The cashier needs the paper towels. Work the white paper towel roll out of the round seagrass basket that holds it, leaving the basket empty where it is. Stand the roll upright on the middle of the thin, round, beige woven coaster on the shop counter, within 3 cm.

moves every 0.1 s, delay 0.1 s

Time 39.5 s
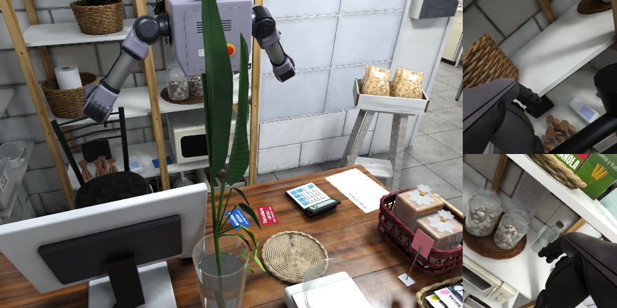C533 R499630693500600500470500596096t515488623i526605624m505606625r484606622l460602603e560639652 L333701644500600500530500404096t515512623i526395624m505394625r484394622l460398603e369639546

hold
R500502499499500500500 L501497503501501500500
R499506498498500501500 L502492507503503499500
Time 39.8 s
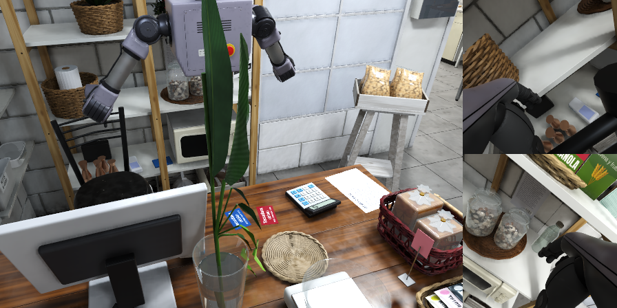C533 R499630693500600500470500596096t515488623i526605624m505606625r484606622l460602603e560639652 L333701644500600500530500404096t515512623i526395624m505394625r484394622l460398603e369639546

R498512496496499502500 L503485514505506499500
R497518493494499503500 L505478520508508498500
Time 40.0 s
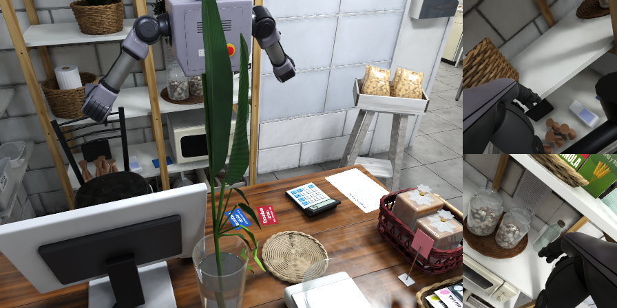C533 R499631692499600498470501595096t515488623i526605624m505606625r484606622l460602603e560639651 L334699646501600503527502404096t515512623i526395624m505394625r484394622l460398603e368638546

R497524489492499503500 L508472524510510498500
R496529484491499504500 L509468526512512497500
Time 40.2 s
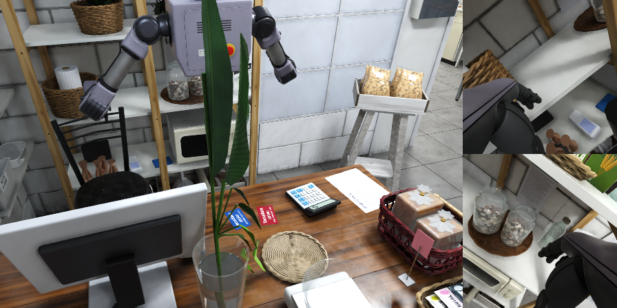C533 R498635691497600493469505595096t515488623i526605624m505606625r484606622l460602603e561640649 L335694651502600509521508403096t515512623i526395624m505394625r484394622l460398603e366637547

R494531479491499504500 L508467526514513497500
R494531476491500503500 L506469524515512496500
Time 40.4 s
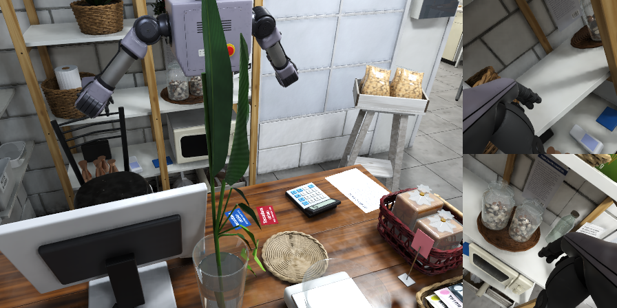C533 R497642687494599487468511594096t515488623i526605624m505606625r484606622l460602603e563642644 L337687656506598517512516402096t515512623i526395624m505394625r484394622l460398603e363634547

R493529474491501502500 L504474519515510496500
R493527474491501502500 L502480513515508495500
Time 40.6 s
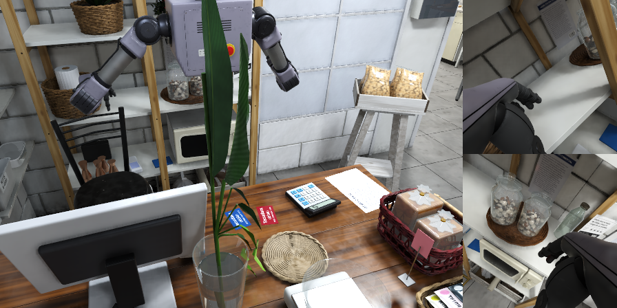C533 R495648681492598480468516593096t515488623i526605624m505606625r484606622l460602603e563645638 L339681662510596527505526404096t515512623i526395624m505394625r484394622l460398603e359631548

R493523476492501501500 L500487507513506495500
R495519480493500500500 L499493502511503496500
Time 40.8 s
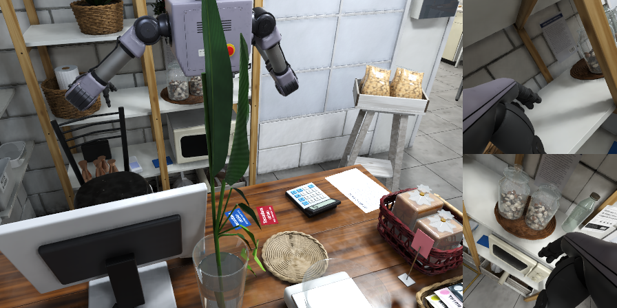C533 R494653676491596474469522592096t515488623i526605624m505606625r484606622l460602603e561649631 L339677664515592536500536407096t515512623i526395624m505394625r484394622l460398603e356627548

R496514485495500500500 L499496500508501497500
R498511489496501500500 L500498499506500498500
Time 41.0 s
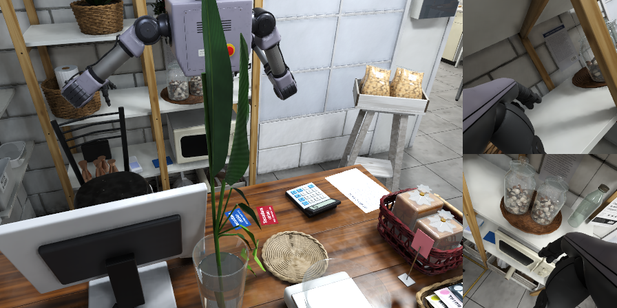C533 R493657672491595470469526591096t515488623i526605624m505606625r484606622l460602603e559651626 L339676665517589542500543410096t515512623i526395624m505394625r484394622l460398603e353624548

R498506493
L500500500501500499500
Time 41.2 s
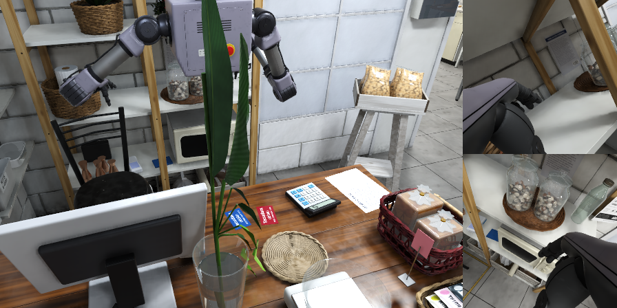C533 R492659669490594467470528591096t515488623i526605624m505606625r484606622l460602603e558652623 L339675665518587545500546411096t515512623i526395624m505394625r484394622l460398603e352622547

R500500500
hold
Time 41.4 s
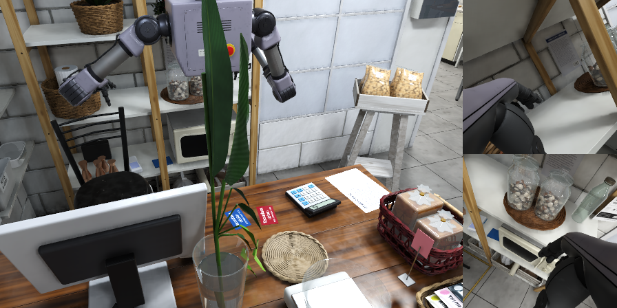C533 R492659669490594467470528591096t515488623i526605624m505606625r484606622l460602603e558653622 L339675665519587546501546411096t515512623i526395624m505394625r484394622l460398603e352622547

hold
L500499501501500500500
L499496504503498499500
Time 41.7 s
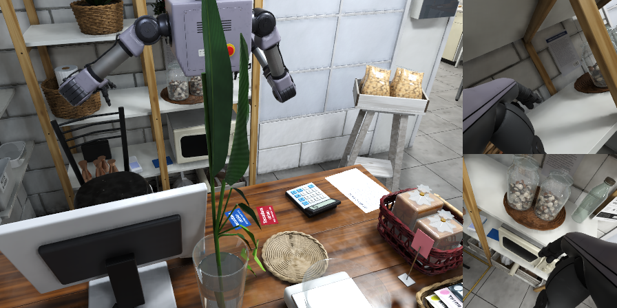C533 R492659669490594467470528591096t515488623i526605624m505606625r484606622l460602603e557653622 L339675665519587546501546411096t515512623i526395624m505394625r484394622l460398603e352621547

L498490510506496497500
L498483516511493495500
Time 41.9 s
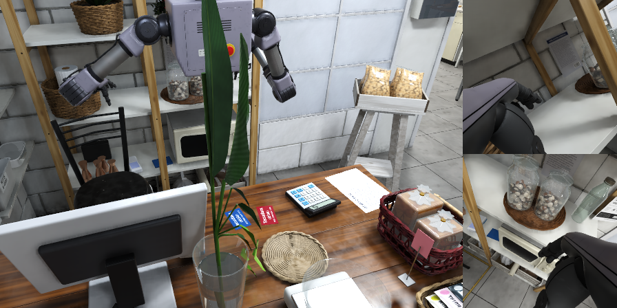C533 R492659669490594467470528591096t515488623i526605624m505606625r484606622l460602603e557653622 L339674666519586547502548412096t515512623i526395624m505394625r484394622l460398603e352622547

L495476521515489493500
L492469524519485491500
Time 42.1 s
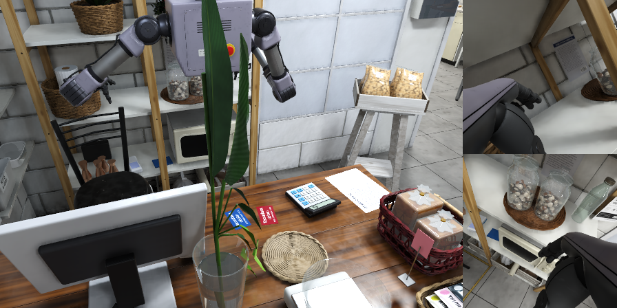C533 R492659669490594468470528591096t515488623i526605624m505606625r484606622l460602603e558653622 L339671669520582554507554416096t515512623i526395624m505394625r484394622l460398603e352622548

L487464524522482489500e505510506
L482460523524479486500
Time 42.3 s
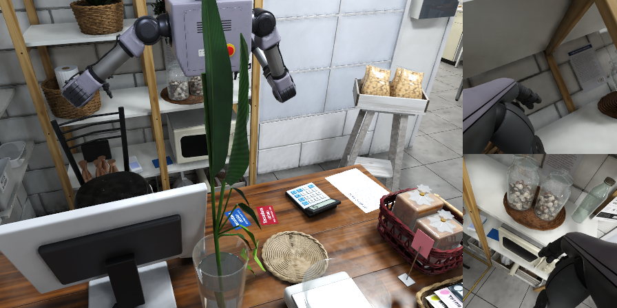C533 R492659669490594468470528591096t515488623i526605624m505606625r484606622l460602603e558653622 L337664674519573566519563425096t515512623i526395624m505394625r484394622l460398603e353624549

L476458518524476484500
L472461512524474483500
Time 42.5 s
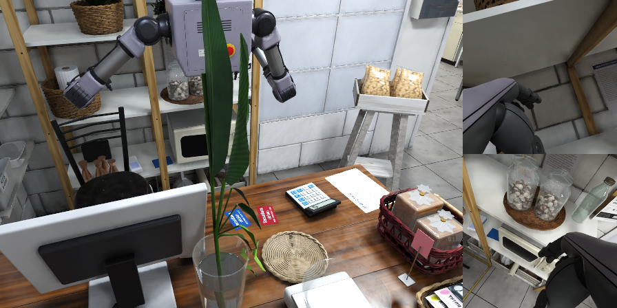C533 R492659669490594468470528591096t515488623i526605624m505606625r484606622l460602603e558653622 L333655680514559580536572441096t515512623i526395624m505394625r484394622l460398603e354626550

L468466505524471481500
L465473498523469479500
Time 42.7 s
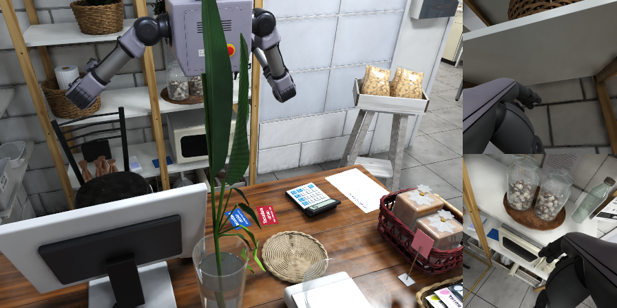C533 R492659669490594468470528591096t515488623i526605624m505606625r484606622l460602603e557653622 L327646683505543590554575461096t515512623i526395624m505394625r484394622l460398603e355628552

L465482490520469477500
L469493485517469476500
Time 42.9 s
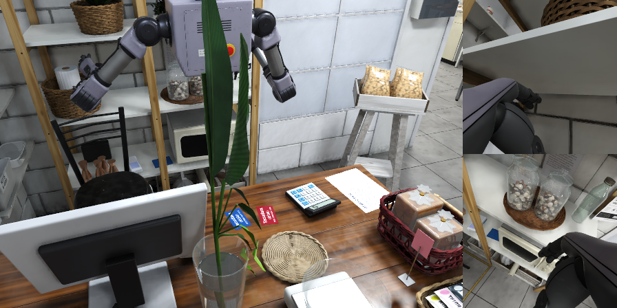C533 R492659669491594468470528591096t515488623i526605624m505606625r484606622l460602603e557653622 L319640683490528595571569487096t515512623i526395624m505394625r484394622l460398603e357632555

L474503482513470476500
L481512480510471475500
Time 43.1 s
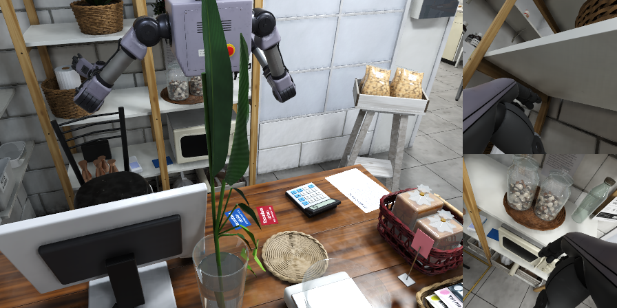C533 R492659669490594468470528591096t515488623i526605624m505606625r484606622l460602603e557653622 L312637680473520594582556512096t515512623i526395624m505394625r484394622l460398603e359634558

L487517479508473475500
L495521481505476476500
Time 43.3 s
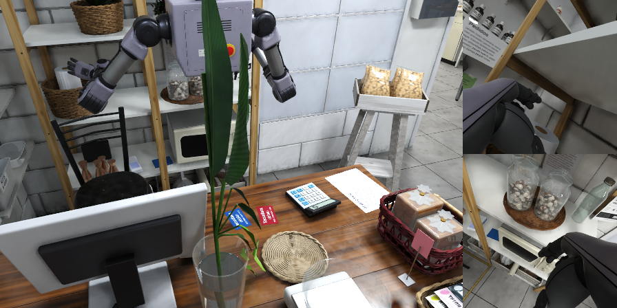C533 R492659669491594468470528591096t515488623i526605624m505606625r484606622l460602603e557653622 L307640676458519589586539533096t515512623i526395624m505394625r484394622l460398603e361637561

L501523483503480478500
L505521485502483481500
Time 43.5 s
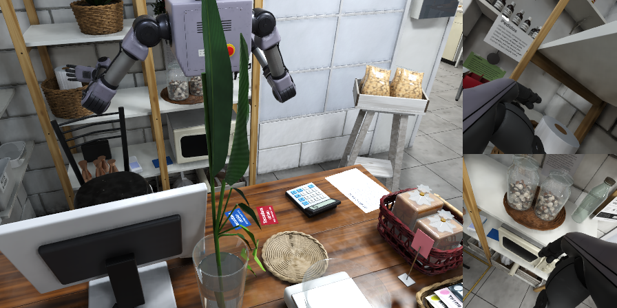C533 R492659669491594468470528591096t515488623i526605624m505606625r484606622l460602603e557653622 L305644671447524581584522549096t515512623i526395624m505394625r484394622l460398603e362639564

L507518488500487485500
L508514492499490488500
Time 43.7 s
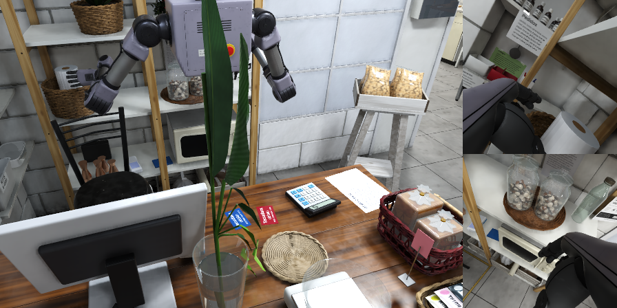C533 R492659669491594468470528591096t515488623i526605624m505606625r484606622l460602603e557653622 L305649667441531575580510559096t515512623i526395624m505394625r484394622l460398603e364640566

L506509495499494491500
L503505497500497495500
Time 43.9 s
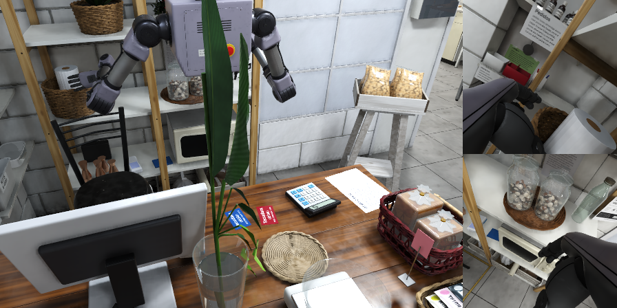C533 R492659669491594468470528591096t515488623i526605624m505606625r484606622l460602603e557653622 L307652665439537570576503565096t515512623i526395624m505394625r484394622l460398603e365641568

hold
L500500500
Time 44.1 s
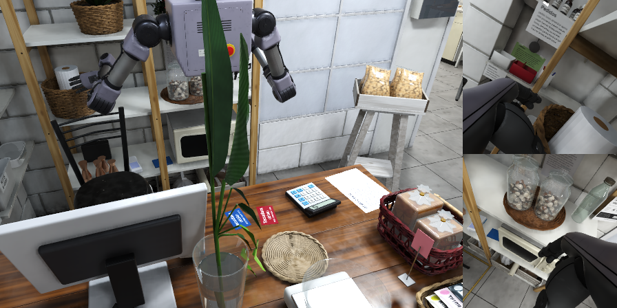C533 R492659669490594468470528591096t515488623i526605624m505606625r484606622l460602603e557653622 L308654665438539568574500567096t515512623i526395624m505394625r484394622l460398603e365641568

hold
hold
Li500499500
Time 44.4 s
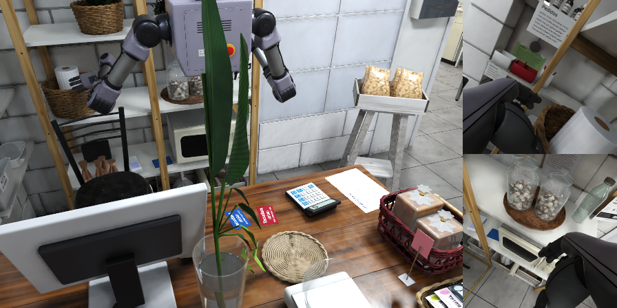C533 R492659669490594468470528591096t515488623i526605624m505606625r484606622l460602603e557653622 L308654665438539568574499567096t515512623i526395624m505394625r484394622l460398603e365641568

Lt500505498i501493497m500496498r500499499
Lt500515493i502483491m500489494r499492496l499496498
Lt500521487i503477483m500481487r499487492l498491494
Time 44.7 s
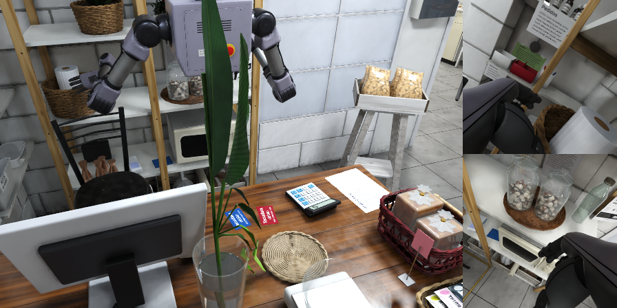C533 R492659669490594468470528591096t515488623i526605624m505606625r484606622l460602603e557653622 L308654665438539568574499567096t515513623i526393624m505393625r484394621l460398603e365641568

Lt500519488i502480484m500481486r498481487l496484487
Lt500511492m500488490r498482485l496481481
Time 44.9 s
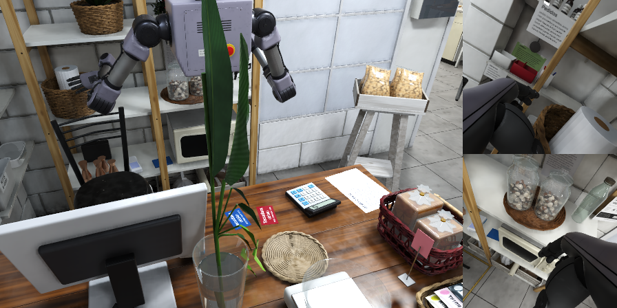C533 R492659669490594468470528591096t515488623i526605624m505606625r484606622l460602603e557653622 L308654665438539568574499567096t515526616i528379617m505382619r483386617l459394601e365641568

Lt500510492i501495494m500491492
Lr499494494
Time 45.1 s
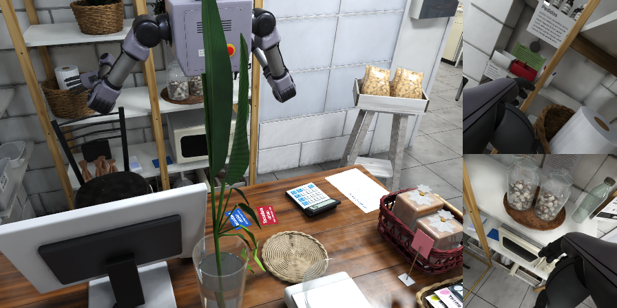C533 R492659669490594468470528591096t515488623i526605624m505606625r484606622l460602603e557653622 L308654665438539568574500567096t515534612i529370607m505371610r482373608l457382590e365641568

Lt500502497m500497497l499497496
Ll499497496
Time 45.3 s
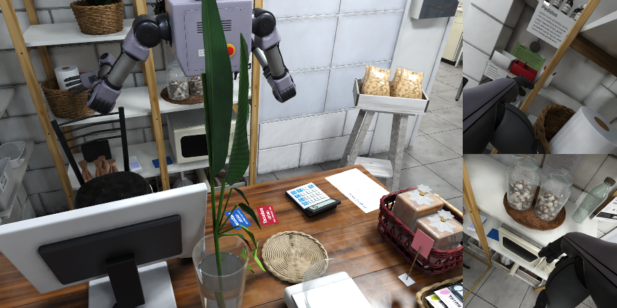C533 R492659669490594468470528591096t515488623i526605624m505606625r484606622l460602603e557653622 L308654665438539568574500567096t515537609i529368605m505367606r481368603l456378586e365641568

Lm500501500l500499499
L496500502t500498501i500504504m500504504r500504504l501504504
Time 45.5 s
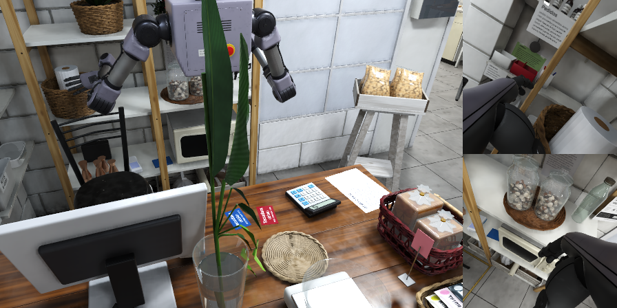C533 R492659669490594468470528591096t515488623i526605624m505606625r484606622l460602603e557653622 L308654665438539568574500567096t515538607i529368605m505366605r481367602l455377584e365641568

L491499505t500497502i499505505m500505505r501505505
L483498510t500495503i499505504m500505504r501505505
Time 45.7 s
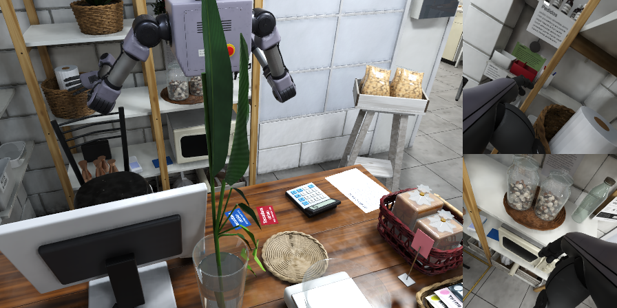C533 R492659669490594467470528591096t515488623i526605624m505606625r484606622l460602603e557653622 L307654665438539568574499567096t515537607i529369606m505368606r481368603l456378585e365641569

L475497516i500502501m500501500r500503503l500500501
L470497522500500501500t499489507i500506503m500503501
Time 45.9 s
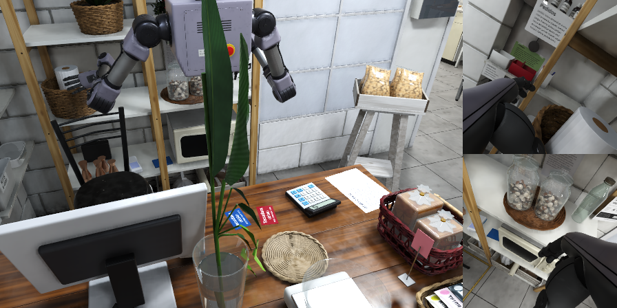C533 R492659669490594468470528591096t515488623i526605624m505606625r484606622l460602603e557653622 L304653667438539568574500567096t515535609i528373609m505372610r482372607l456381588e364640571

L467497527t500499501i500499500m500499500
L469498530500500501500t500493504i500503502m500502502
